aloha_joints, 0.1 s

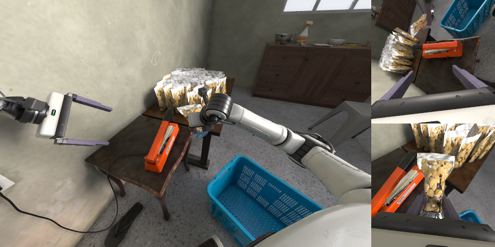R joints 50 47 -44 120 -143 96 60, 546 -261 623, 61 -10 -78, -19 -98 -2, 49. L joints 66 33 -42 79 -92 78 -84, 613 104 698, 27 -68 -68, -79 24 -56, 128. Torso joints 17. Head -23 38. Camera 150 -34 999, 73 -31 -61, -39 -92 0
[1.150, 0.581, -0.732, 1.383, -1.601, 1.366, -1.465, 1.00, 0.864, 0.824, -0.768, 2.099, -2.490, 1.679, 1.051, 0.38, 0.017, -0.401, 0.660]

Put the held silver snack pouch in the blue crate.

[1.150, 0.581, -0.732, 1.384, -1.602, 1.365, -1.464, 1.00, 0.729, 0.947, -0.679, 2.154, -2.434, 1.633, 1.172, 0.37, 0.017, -0.402, 0.661]
